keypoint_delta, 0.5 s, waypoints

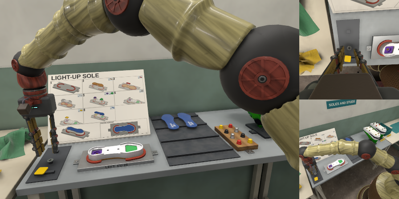R -355 335 582, -1 100 0, 99 1 14, 34. Base. Camera 1202, -1 30 95, 100 4 0

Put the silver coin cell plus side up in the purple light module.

R498537501502501502502500502 B500500500
